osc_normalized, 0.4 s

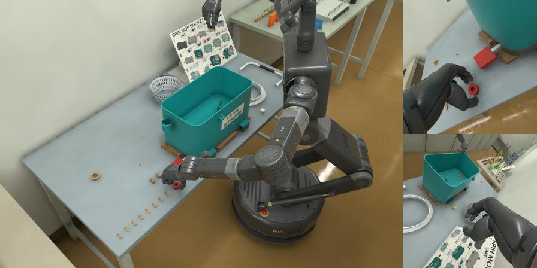R 446 -334 1047, 0 0 -100, 29 96 0, 22, tips 15 29 124, 24 66 125, 6 66 125, -10 40 66, -21 39 60. L 493 411 724, 0 1 -100, -85 53 1, 45, tips 15 -17 124, 24 -77 125, 6 -77 125, -10 -40 66, -22 -40 59. Base. Camera 260 1221 1848, 11 -70 -71, -99 -16 0

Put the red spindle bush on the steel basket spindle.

[0.003, 0.005, -0.001, 0.000, 0.000, 0.000, 0.54, 0.000, 0.000, 0.000, 0.000, 0.000, 0.000, 0.000, 0.000, 0.000, 0.000, 0.000, 0.000, 0.000, 0.000, 0.000, 0.000, 0.000, -0.029, 0.000, 0.000, 0.000, 0.32, 0.001, -0.023, 0.000, 0.000, 0.030, 0.000, 0.000, 0.037, 0.000, 0.000, 0.000, 0.000, 0.000, 0.000, 0.000, 0.000, 0.000, 0.000]
